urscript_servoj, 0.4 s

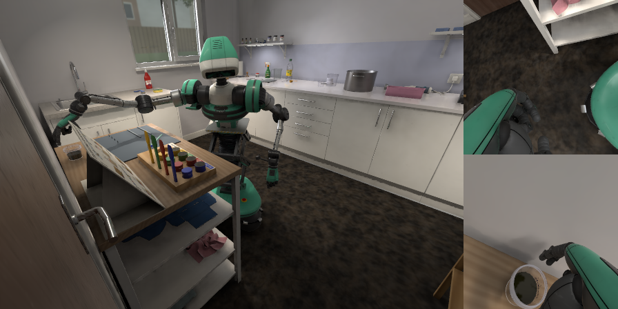R joints 85 60 -38 50 46 -75 21, 617 -648 949, 2 1 -100, 75 -66 1, 96, tips 15 -9 124, 24 102 125, 6 103 125, -10 40 66, -21 39 60. L joints -42 28 10 118 25 -52 7, 173 334 515, -43 0 -90, -90 0 43, 12, tips 17 -28 107, 18 -67 108, 6 -43 74, -10 -40 66, -22 -39 59. Torso joints 166. Base. Camera 1353 399 1347, -86 -24 -46, -25 97 -3
servoj([1.4755, 1.0388, -0.6575, 0.8697, 0.7989, -1.3018, 0.3727]) # right
rq_move(0) # right
set_thumb([0.015, -0.009, 0.124]) # right
set_index([0.024, 0.102, 0.125]) # right
set_middle([0.006, 0.103, 0.125]) # right
set_ring([-0.010, 0.040, 0.066]) # right
set_little([-0.021, 0.039, 0.060]) # right
servoj([-0.7418, 0.4953, 0.1672, 2.0542, 0.4386, -0.9067, 0.1186]) # left
rq_move(223) # left
set_thumb([0.017, -0.028, 0.107]) # left
set_index([0.018, -0.067, 0.108]) # left
set_middle([0.006, -0.043, 0.074]) # left
set_ring([-0.010, -0.040, 0.066]) # left
set_little([-0.022, -0.039, 0.059]) # left
set_torso([0.166])
set_base([0.000, 0.000, 0.0000])

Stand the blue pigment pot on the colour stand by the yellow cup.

servoj([1.5497, 0.9703, -0.6886, 0.7337, 0.7244, -1.2832, 0.3609]) # right
rq_move(1) # right
set_ring([-0.010, 0.041, 0.066]) # right
servoj([-0.7405, 0.4956, 0.1665, 2.0523, 0.4397, -0.9065, 0.1180]) # left
set_index([0.017, -0.067, 0.108]) # left
set_little([-0.021, -0.039, 0.059]) # left
set_base([0.000, 0.000, 0.0001])
